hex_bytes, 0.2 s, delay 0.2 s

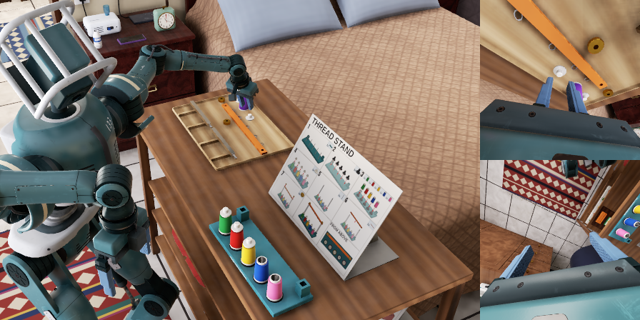R -222 851 782, 0 100 0, 43 0 90, 110. L 21 1143 1872, 18 94 29, -83 -1 56, 28. Base. Camera 1220, 0 60 80, 100 0 0

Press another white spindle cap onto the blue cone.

8008008008008008000008087FF93B800800800BF4800800800
